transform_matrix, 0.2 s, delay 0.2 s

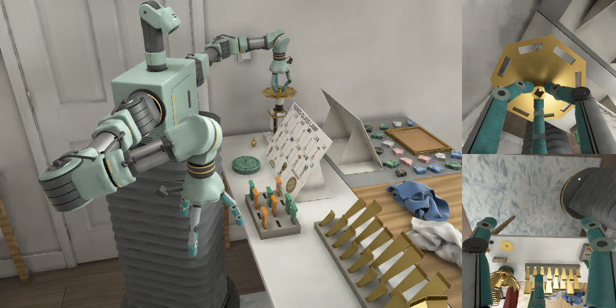R 336 -450 373, 0 0 -100, 0 100 0, 142, tips 0 -82 147, 71 41 147, -71 41 147. L 297 720 293, 2 5 -100, 100 5 2, 19, tips 0 18 145, 16 -9 146, -14 -8 145. Base. Camera 612 -1128 969, -26 83 -49, 96 28 -3
right matrix: -1.000 0.003 0.002 0.336 0.003 1.000 0.000 -0.450 -0.002 0.000 -1.000 0.373; gripper: 0.142; thumb: 0.000 -0.082 0.147; index: 0.071 0.041 0.147; middle: -0.071 0.041 0.147
left matrix: -0.047 0.999 0.019 0.297 0.998 0.046 0.051 0.720 0.050 0.021 -0.998 0.293; gripper: 0.019; thumb: 0.000 0.018 0.145; index: 0.016 -0.009 0.146; middle: -0.014 -0.008 0.145
base: 0.000 0.000 0.000

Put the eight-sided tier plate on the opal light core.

right matrix: -1.000 0.003 0.002 0.336 0.003 1.000 0.002 -0.451 -0.002 0.002 -1.000 0.372
left matrix: -0.047 0.999 0.020 0.297 0.998 0.046 0.052 0.720 0.051 0.022 -0.998 0.283; thumb: 0.001 -0.011 0.127; index: -0.019 0.015 0.116; middle: 0.014 0.010 0.123
